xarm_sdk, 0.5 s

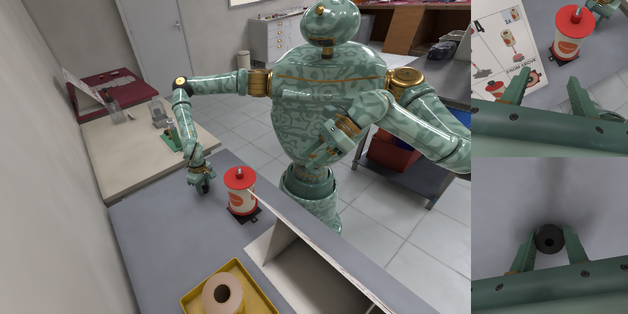R 403 -414 775, 0 1 -100, 99 -15 0, 38. L 423 -12 1033, 31 -64 -70, -94 -32 -12, 56. Base. Camera 938 -3 1457, -71 -32 -63, -34 94 -10
right.set_servo_cartesian([402.8, -414.5, 775.0, 180.0, -0.3, 81.5])
right.set_gripper_position(297)
left.set_servo_cartesian([422.5, -11.6, 1032.6, -170.5, -44.6, -77.9])
left.set_gripper_position(433)
base.move(0.0, 0.0, 0.0)

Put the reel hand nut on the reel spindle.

right.set_servo_cartesian([402.8, -414.5, 792.4, 180.0, -0.3, 81.5])
right.set_gripper_position(4)
left.set_servo_cartesian([422.6, -11.5, 1032.6, -170.5, -44.6, -77.9])
base.move(0.0, -0.2, 0.0)
